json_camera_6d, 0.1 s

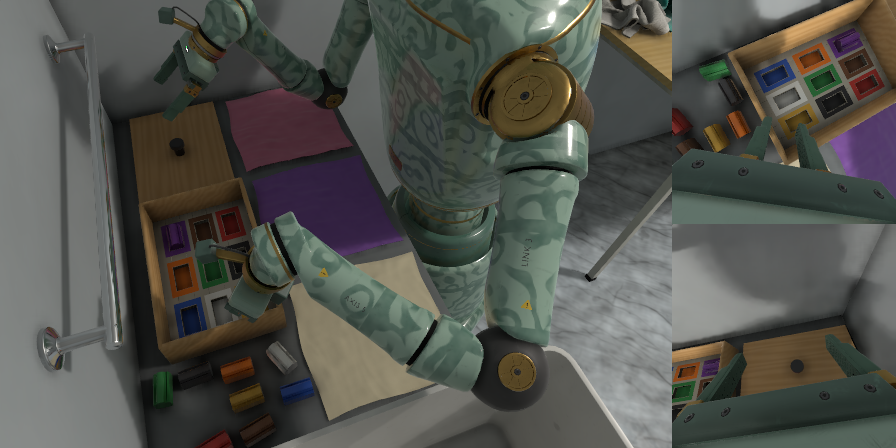R -340 -257 940, -71 60 37, -35 -76 55, 110. L -147 116 748, -41 41 82, 34 -76 55, 34. Base. Camera 782, -1 -59 -81
{"right": {"position": [-0.340, -0.257, 0.940], "rotation": [-0.608, -0.262, -0.750, -0.353, -0.756, 0.551], "gripper": 0.110}, "left": {"position": [-0.147, 0.116, 0.748], "rotation": [-0.849, -0.501, -0.170, 0.338, -0.761, 0.554], "gripper": 0.034}, "base": [0.000, 0.000, 0.000]}

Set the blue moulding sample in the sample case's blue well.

{"right": {"position": [-0.340, -0.257, 0.940], "rotation": [-0.608, -0.262, -0.750, -0.352, -0.757, 0.550], "gripper": 0.110}, "left": {"position": [-0.123, 0.140, 0.737], "rotation": [-0.890, -0.386, -0.243, 0.187, -0.795, 0.576], "gripper": 0.034}, "base": [0.000, 0.000, 0.000]}
